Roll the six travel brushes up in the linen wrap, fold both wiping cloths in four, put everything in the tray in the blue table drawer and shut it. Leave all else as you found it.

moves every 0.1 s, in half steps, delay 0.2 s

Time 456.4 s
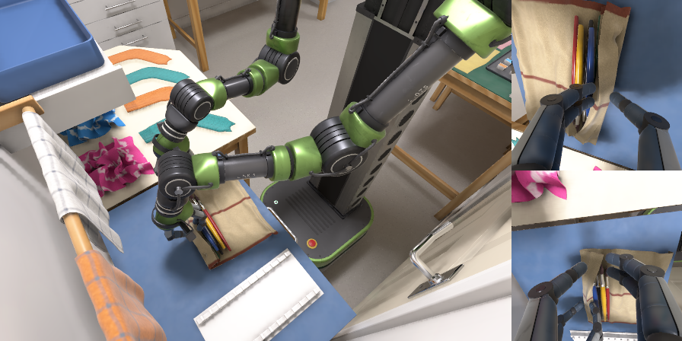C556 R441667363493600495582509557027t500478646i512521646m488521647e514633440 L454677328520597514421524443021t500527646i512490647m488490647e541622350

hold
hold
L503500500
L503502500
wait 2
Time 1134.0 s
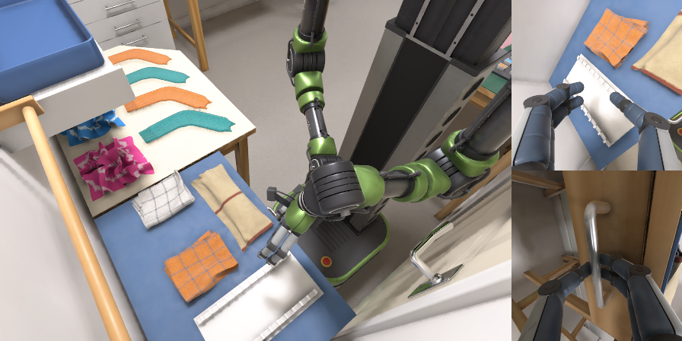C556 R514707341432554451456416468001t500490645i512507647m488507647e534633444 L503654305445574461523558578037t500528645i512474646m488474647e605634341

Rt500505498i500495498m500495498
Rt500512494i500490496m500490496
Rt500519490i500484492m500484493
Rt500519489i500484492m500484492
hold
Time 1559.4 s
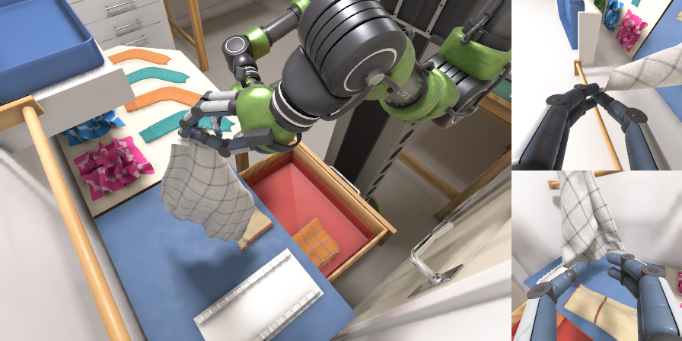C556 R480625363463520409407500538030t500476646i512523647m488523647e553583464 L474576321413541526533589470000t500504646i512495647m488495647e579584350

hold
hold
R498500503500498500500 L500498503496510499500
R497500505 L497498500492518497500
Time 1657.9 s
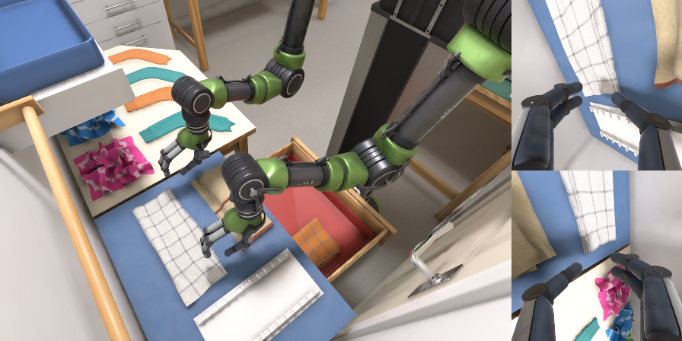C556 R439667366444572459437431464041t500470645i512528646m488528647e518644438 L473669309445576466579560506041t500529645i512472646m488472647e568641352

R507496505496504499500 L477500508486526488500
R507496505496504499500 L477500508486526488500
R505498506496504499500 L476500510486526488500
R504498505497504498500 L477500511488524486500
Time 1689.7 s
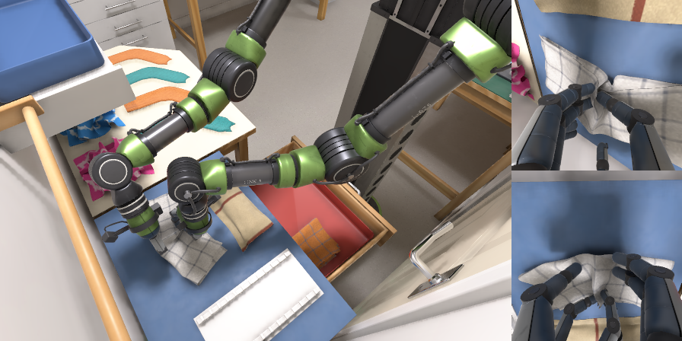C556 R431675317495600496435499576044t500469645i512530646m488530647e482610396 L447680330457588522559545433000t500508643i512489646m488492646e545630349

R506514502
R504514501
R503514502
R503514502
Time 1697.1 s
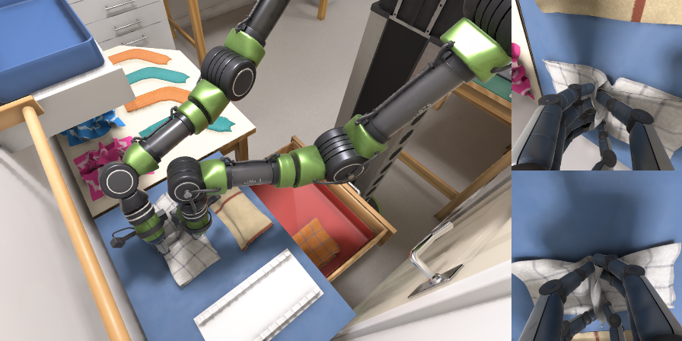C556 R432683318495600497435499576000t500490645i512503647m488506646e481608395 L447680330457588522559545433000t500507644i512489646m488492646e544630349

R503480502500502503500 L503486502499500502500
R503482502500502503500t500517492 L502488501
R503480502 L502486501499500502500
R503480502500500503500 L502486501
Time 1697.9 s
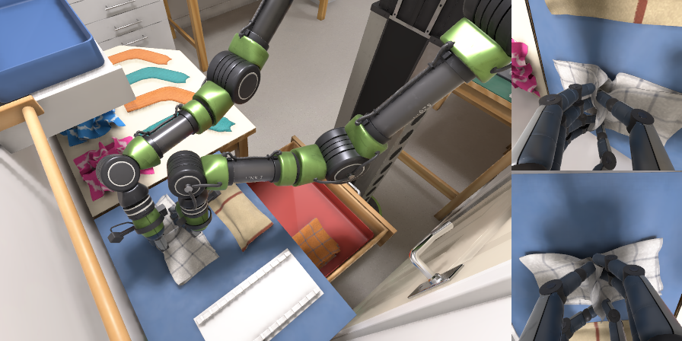C556 R433677318492600497436497576000t500491645i512503647m488505646e484613397 L447676330456587521558545432000t500508644i512490646m488493646e545630350

R500480503500502503500 L502486501
R502482504 L503486502
R503482502500500503500 L502486501499500502500
R503484502 L502488501
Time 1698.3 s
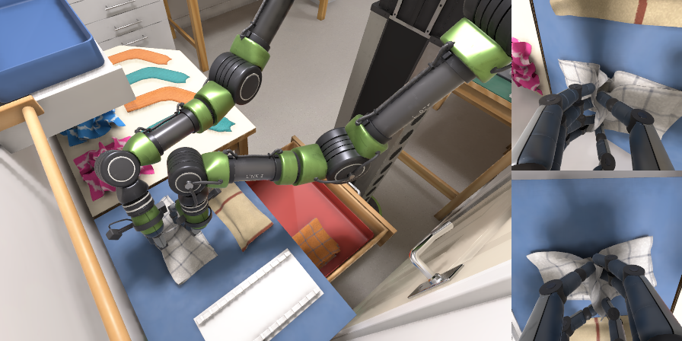C556 R433673318491600497436496577000t500491645i512503647m488505646e485614398 L447673331455587520558545432000t500508644i512490646m488493646e545630350

R502486501499500502500 L502490501
R502490501
L503494500
hold
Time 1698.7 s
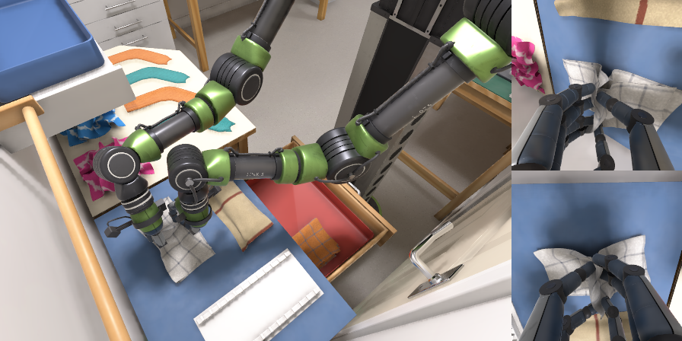C556 R433671319490599497436496577000t500491645i512503647m488505646e485615398 L447671331455587520558545432000t500508644i512490646m488493646e546630350

L502498501
hold
hold
hold
hold
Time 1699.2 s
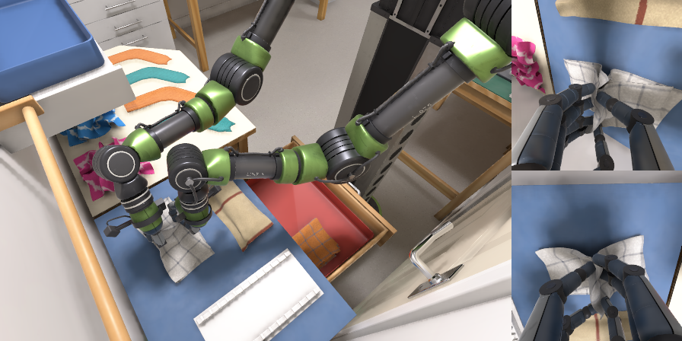C556 R433670319490599497436496577000t500491645i512503647m488505646e485615398 L447671331455587520558545432000t500508644i512490646m488493646e545630350

R503494502500500503500 L504496501499500502500
R505492503 L506492502498500503500
R508486506499502504500 L507486505497498505500
R509482509497502505500 L508482506495498504500
R510478510497502505500 L511480508494498505500
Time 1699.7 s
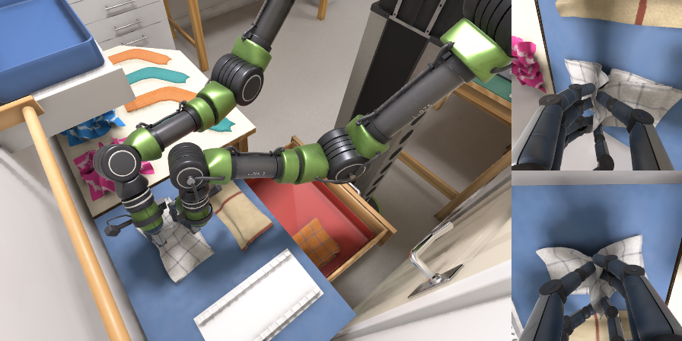C556 R433670319489599497436495577000t500491645i512503647m488505646e486615399 L447670331454587519557545432000t500508644i512490646m488493646e546631350

R510478510498502506500 L513478506495498507500
R510476510498502506500 L513478506495498507500
R510478510498502506500 L511478508495498507500
R510476510498502506500 L511478508493498507500
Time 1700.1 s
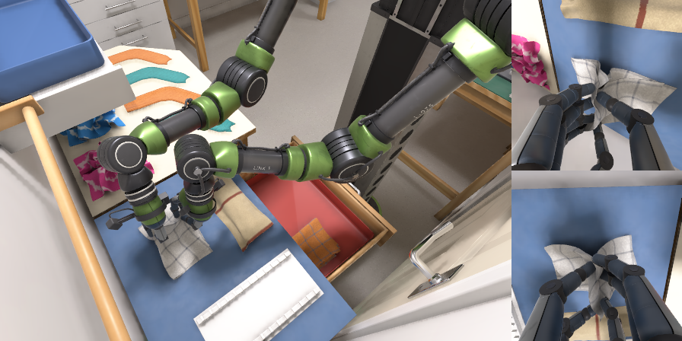C556 R435666320485599495438494578000t500491645i512503647m488505646e489620402 L449666332450585515556545431000t500507644i512490646m488493646e549633352

R510478510498502506500 L511478508494498508500
R510478510 L510478507494498508500
R509480509499502504500 L510480507495498507500
R508484506499500504500 L508484506497498505500
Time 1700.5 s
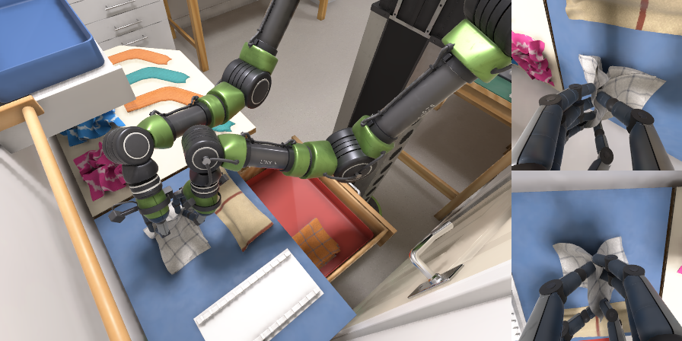C556 R436662322481598494439493579000t500491645i512503647m488505646e491622403 L451663333447584512555545430000t500507644i512490646m488493646e552634353

R507488505499500504500 L507488505
L503494502499500502500
L502496501
hold
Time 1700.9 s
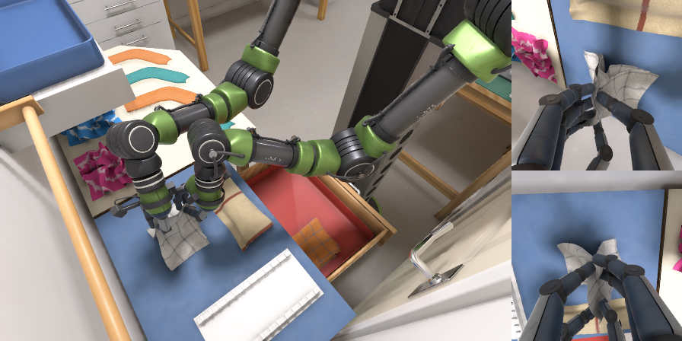C556 R437659323479598494439492579000t500491645i512503647m488505646e493624404 L452660334444582510555545430000t500507644i512490646m488492646e554636354

hold
R502494501 L504496501
R502484501e497486498 L504484501e498486499
R502468501e498468499 L502468501e497470500
R503450500e497452498 L502450501e496454499
R502438501e497446498 L502440501e494446498
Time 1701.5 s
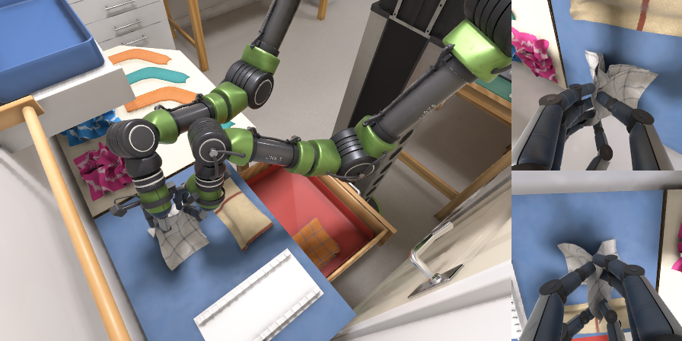C556 R437659323479598494439492579000t500491645i512503647m488505646e493623404 L452659334444582509555545429000t500507644i512490646m488493646e554635354

R502436501e497444498 L502438501e494446498
R502444501e497446498 L502444501e496446499
R502448501e498448499 L502448501e497448500
R502452501e498448499 L502452501e498450499
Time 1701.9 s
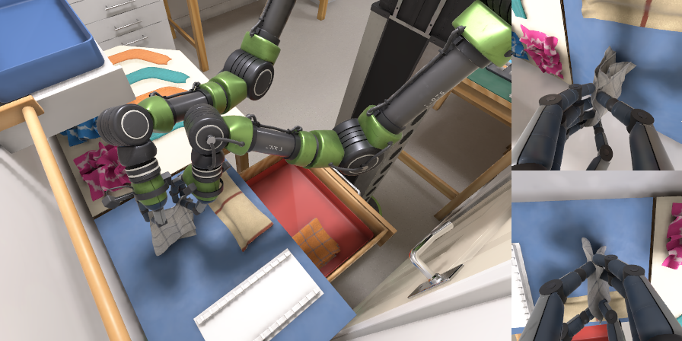C556 R437649323479598494439492579000t500491645i512503647m488505646e492615404 L452650334444582509555545429000t500507644i512490646m488493646e553627354

R502462501e500450500 L502462501e500452500
R502478501e500466500 L502478501e502466501
hold
hold
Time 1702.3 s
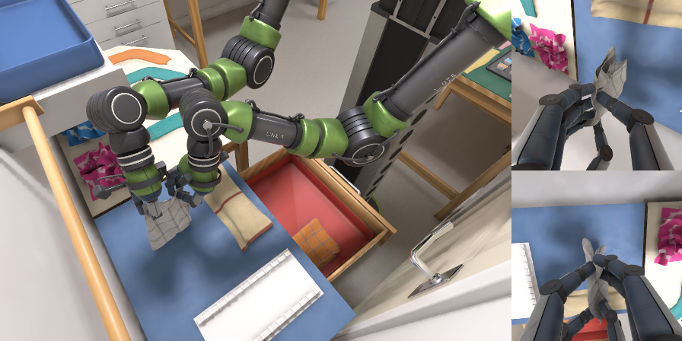C556 R437640323479598494439492579000t500491645i512503647m488505646e492606404 L452641334444582509555545429000t500507644i512490646m488493646e553618354

hold
hold
hold
hold
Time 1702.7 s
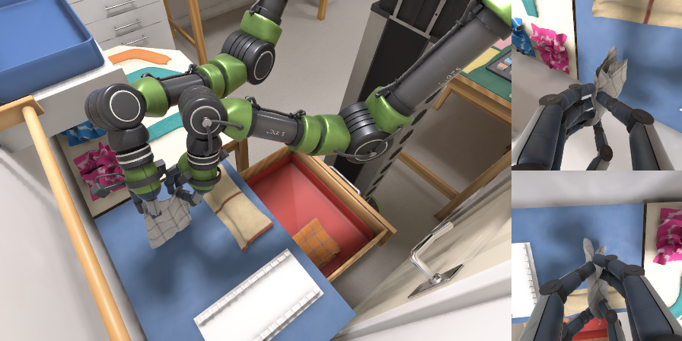C556 R437639323479598494439492579000t500491645i512503647m488505646e493604404 L452640334444582509555545430000t500507644i512490646m488493646e554616354

hold
hold
hold
hold
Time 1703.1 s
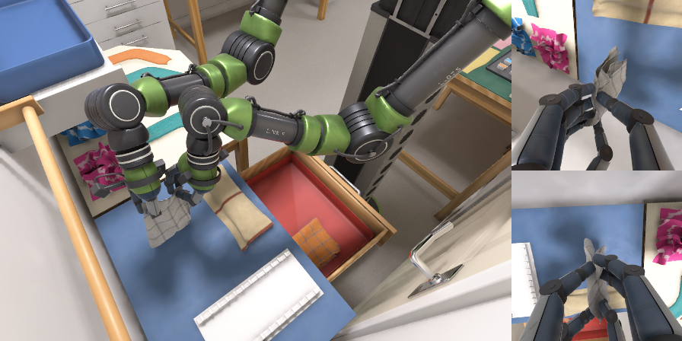C556 R437639323479598494439492579000t500491645i512503647m488505646e493604404 L452640334444582509555545429000t500507644i512490646m488493646e554616354

hold
hold
hold
hold
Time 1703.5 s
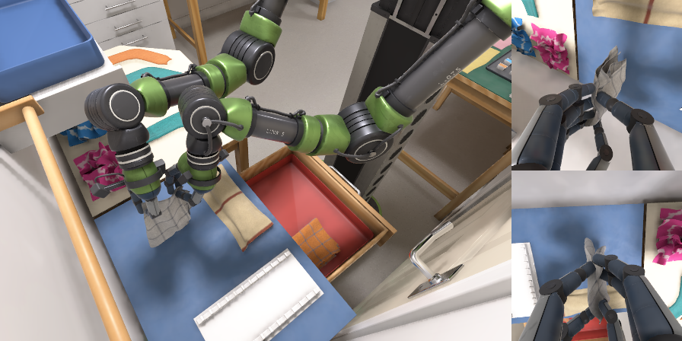C556 R437639323479598494439492579000t500491645i512503647m488505646e493604404 L452640334444582509555545430000t500507644i512490646m488493646e554616354

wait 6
R503494500 L503494500
R503482500e498482499 L503482500e497482500
R502466501e498466499 L502466501e497466500
R503456502e498454499 L502456501e497454500
R503460502e498456499 L503460502e497456500
R503472502e498470499 L503474502e498472499
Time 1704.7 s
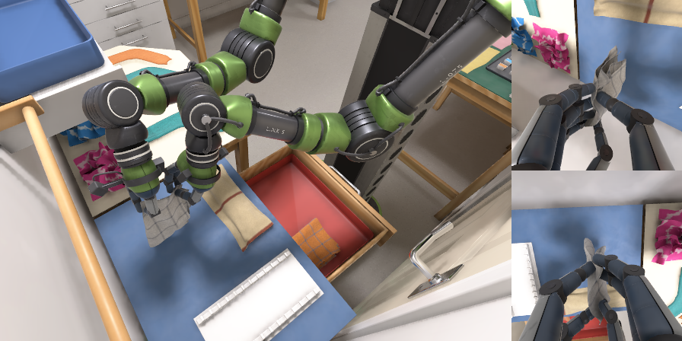C556 R437637322479598494439492579000t500491645i512503647m488505646e493601404 L452637333444582509555545430000t500507644i512490646m488493646e554613354

L502488501
hold
hold
hold
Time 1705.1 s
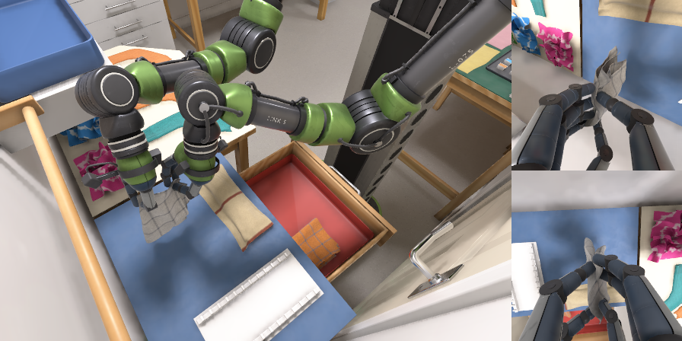C556 R437631323479598494439492579000t500491645i512503647m488505646e493596404 L452632334444582509555545430000t500507644i512490646m488493646e554608354

hold
hold
B497498500
B489490499
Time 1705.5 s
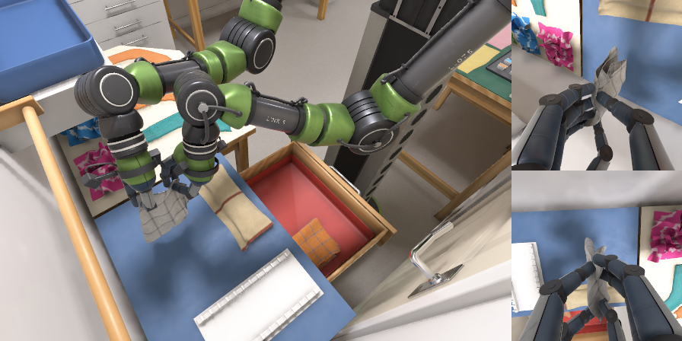C556 R437631323479598494439492579000t500491645i512503647m488505646e493596404 L452632333444582509555545430000t500507644i512490646m488493646e554608354

B480481499
B476478498
B481483498
hold
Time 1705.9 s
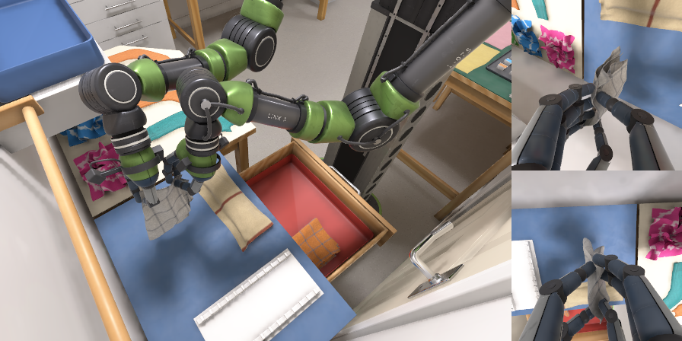C556 R438632329479598494439491579000t500491645i512503647m488505646e495596414 L453633340444582510555546430000t500507644i512490646m488493646e556608364

hold
hold
hold
hold
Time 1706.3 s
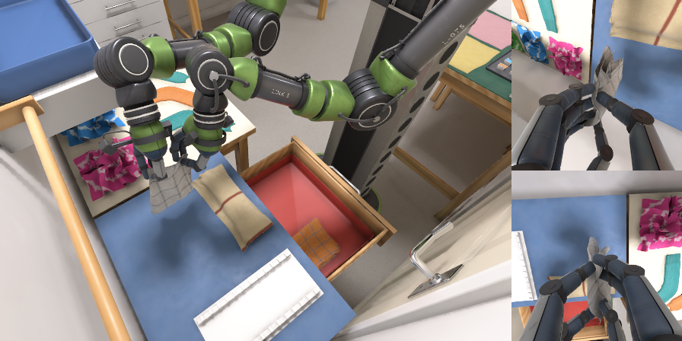C556 R439630338479597493440493579000t500491645i512503647m488505646e495596417 L454632349444582509554545429000t500507644i512490646m488493646e556608367

hold
hold
hold
hold
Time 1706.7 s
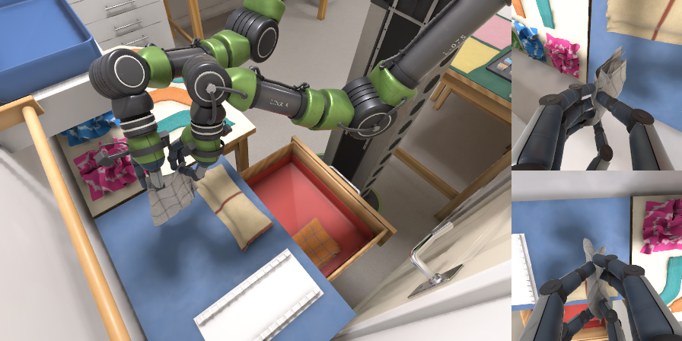C556 R439631335479598494440492579000t500491645i512503647m488505646e495596417 L454632345444582510554545429000t500507644i512490646m488493646e556608366

hold
hold
hold
hold
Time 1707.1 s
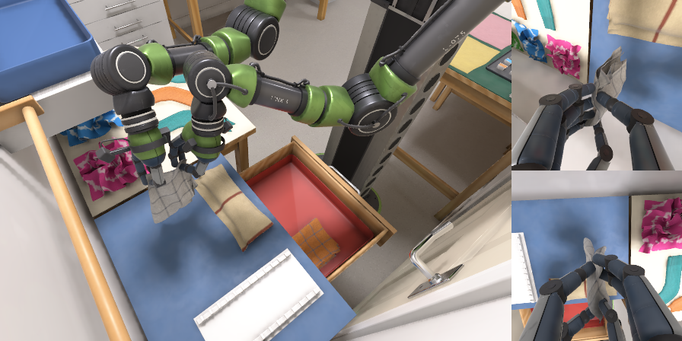C556 R439631336479598494440492579000t500491645i512503647m488505646e495596417 L454632346444582510554545429000t500507644i512490646m488493646e556608366

hold
hold
hold
hold
